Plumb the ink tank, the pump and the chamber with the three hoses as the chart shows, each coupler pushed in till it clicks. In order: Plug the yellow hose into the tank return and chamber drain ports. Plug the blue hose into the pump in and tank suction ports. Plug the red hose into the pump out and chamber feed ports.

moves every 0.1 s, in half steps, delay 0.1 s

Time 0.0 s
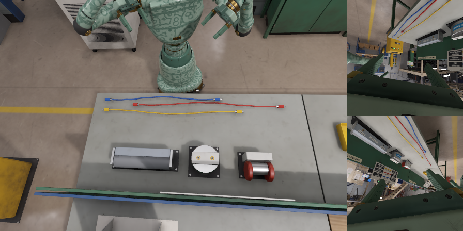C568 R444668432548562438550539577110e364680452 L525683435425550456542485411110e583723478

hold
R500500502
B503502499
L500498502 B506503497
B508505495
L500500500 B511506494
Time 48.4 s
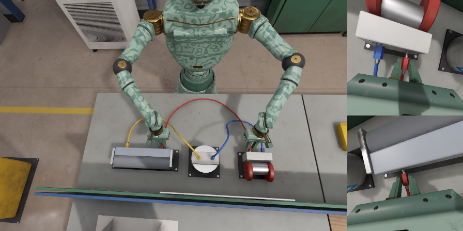C568 R463762310511591459401514505019e421690390 L580763307486590460401486504018e620692390

L490498496
L498502498
L500502498
L500502498500500500500
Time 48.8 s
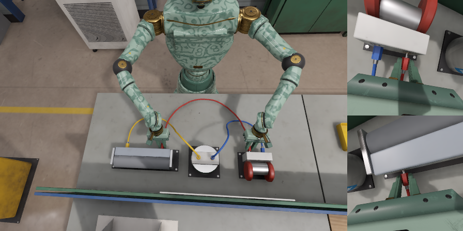C568 R463762309510590459401514505019e421690390 L580762306486590459401486504018e620692390

L500502496
L500500496
L500500496
L500500496
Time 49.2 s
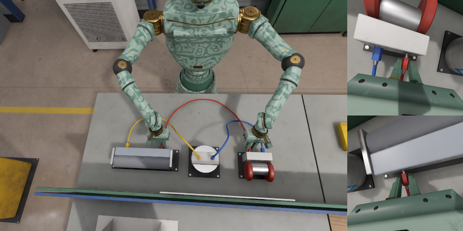C568 R463762309511590459401514504019e421690390 L580762305486590459401486504018e620692390

L500500494
hold
L500500494
L500500492
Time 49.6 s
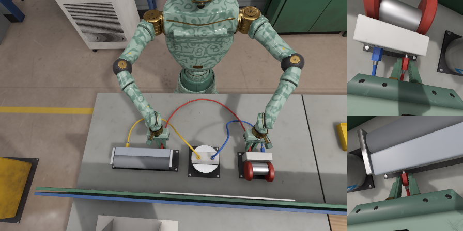C568 R463762309511590459401514504019e421690390 L580762305486590459401486504018e619692390

hold
L500500496
L500500496500500500500
L500500494
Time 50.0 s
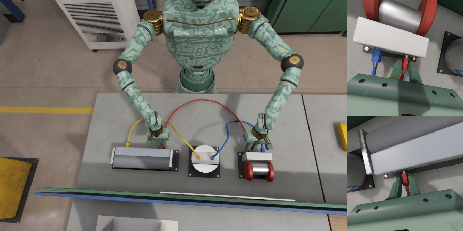C568 R463762309511590459401514504019e421690390 L580762304486590459401486504018e619692389

hold
L500500494500500500500
L500500492
hold
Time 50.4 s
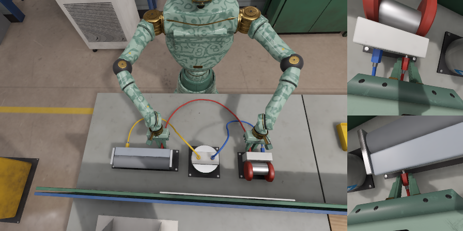C568 R463762309511590459401514504019e421690390 L580762304486590460401486504018e618692389

L500500494500500500500
L500500496
L500500500
hold
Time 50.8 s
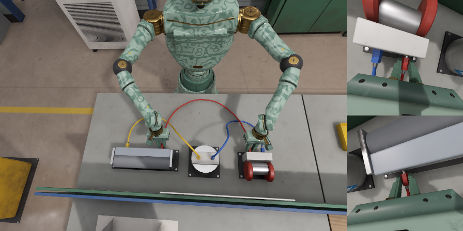C568 R463762309511590459401514504019e421690390 L580762304486591460401486504018e618692389

hold
hold
hold
R500500492 L500500492498500500500
R499500484498500500500 L499500484494502500500
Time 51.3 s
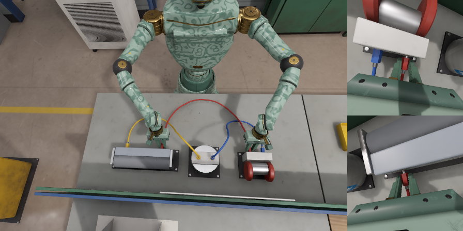C568 R463762309511590459401514504019e422690390 L580762304486590460401486504018e618692389

R499500480496500500500 L499500478
R499500476 L499500474494500500500
R499500474 L499500472
R499500474 L499500474
